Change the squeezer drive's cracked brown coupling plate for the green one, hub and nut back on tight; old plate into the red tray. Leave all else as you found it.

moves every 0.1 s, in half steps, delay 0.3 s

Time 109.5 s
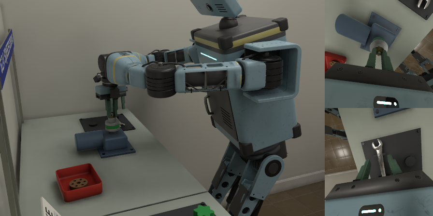C518 R448624616511595472407500463049e501575681 L452612554500600500588500548016e501559495

L501500503500600500500
L501500503500600500500
L501500503500596500500
L501500503500574500500
L502498501500548500500
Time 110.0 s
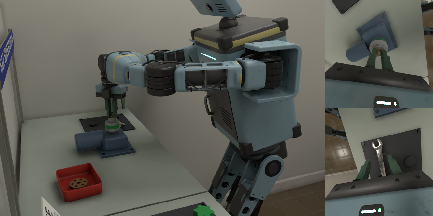C518 R448624616511595472407500463049e501575681 L452612554500600500591500458016e501558495

L502498501500536500500
L502498501500534500500
L502498501500534500500
L502498501500532500500
L500500500500490500500
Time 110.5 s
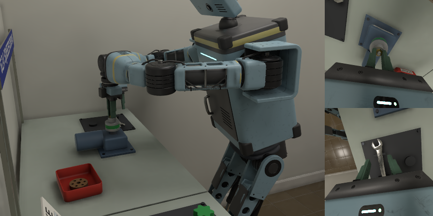C518 R448624616511595472407500463049e501575681 L452612554500600500551500414016e501558495

hold
hold
hold
hold
R500500500500500500492 L500500500500498500540
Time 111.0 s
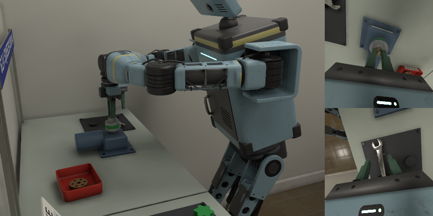C518 R448624616511595472407500463049e501575681 L452612554500600500543500410016e501557495

L500500500500498500540
L500500500500498500538
hold
hold
hold
R497504505 L500498500500492500500
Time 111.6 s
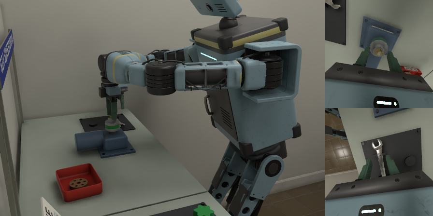C518 R448624616511595472407500463041e501575681 L452612554500600500544500410058e501557495

R492514518 L500492500500472500500
R486528536 L500486500500450500500
R477542554500502500500 L500482500500430500500
R475550562 L500480500502418501500
R479552551500502500500 L499478502505414508500
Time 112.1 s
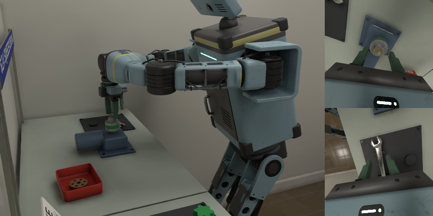C518 R447626618511595472407500463041e501576681 L452611554500600500556500417060e501557495

R486548531 L501478503507412511500
R492542514 L503478502511410513500
R498528503 L506480501513412513500
R500514500 L510482503516414512500
L514484504519414511500
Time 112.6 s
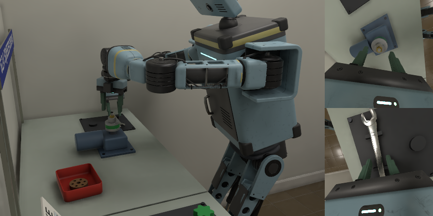C518 R443639631511595471407500464041e504578683 L452605555493600502598507479060e502555492

L518488506523412512500
L519490504525414508500
L518490506528416507500
L514492504526422506500
L511494504523438504500
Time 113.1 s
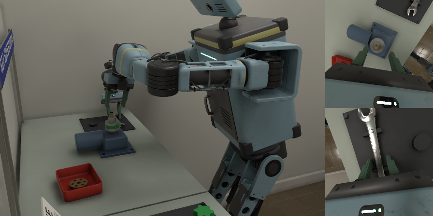C518 R442642631511595471407500464041e504579682 L456601556478597509581513557060e503555483

L506496501517458503500
L502498501509478501500
L500500500
hold
hold
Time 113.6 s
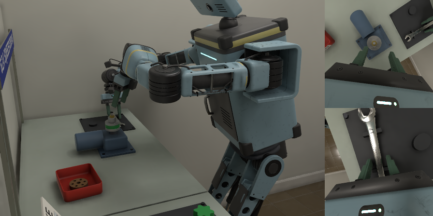C518 R442642631511595472407500464041e504579682 L459599557468594513538500593060e504558478

hold
R500500500500500500460
hold
hold
hold
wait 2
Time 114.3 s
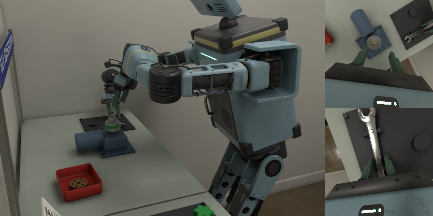C518 R442642631511595472407500464024e504579682 L459599557468594513537500593060e504558478

R500492500
R500476500
R498456496
R492436486500496500500
R487424474500494500500
R481418461500492500500
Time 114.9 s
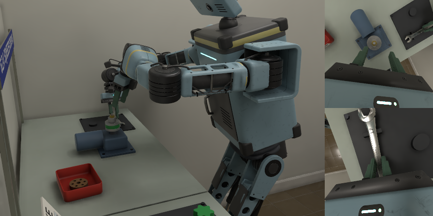C518 R442640631511595472407500464017e504579682 L459599557468594513537500593060e504558478

R477422452500490500500
R470428441500488500500
R466442429500484500500
R462460419500482500500
R458478415500482500500
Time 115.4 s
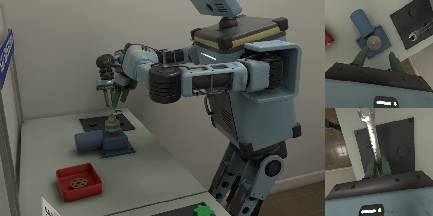C518 R438620623512595472409500459017e497574678 L459599557468594513537500593060e504558478

R456488414500482500500
R459492413500482500500
R461492412499482502500
R473496419499484502500
R497504433499490502500
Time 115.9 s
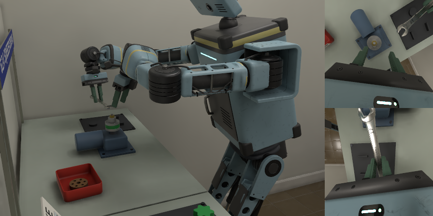C518 R428611602517595475416501445017e483571656 L459599557468594513537500593060e504558478

R517510452500494500500
R524512470
R523508481
hold
hold
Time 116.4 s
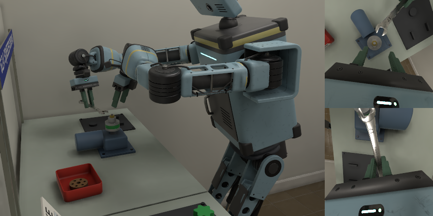C518 R423611583520595477424500435017e477569637 L459599556468594513537500593060e504558478

R500500500
hold
hold
hold
hold
hold
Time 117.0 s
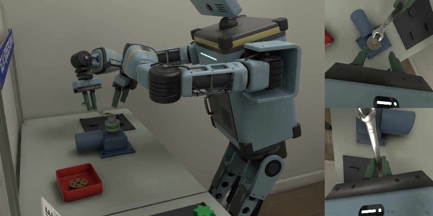C518 R426612580520595477424500435017e477570638 L459599557468594513537500593060e504558478

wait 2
R505498499
R508498498
R509500496
R509500493
R509500493
R509500493
R510500494500500500500
R509498496
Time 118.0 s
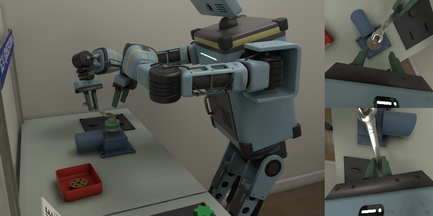C518 R428612579520595477424500435017e477571639 L459599557468594513537500593060e504558478

R509498496
R510500494
R510500494
R508498495
hold
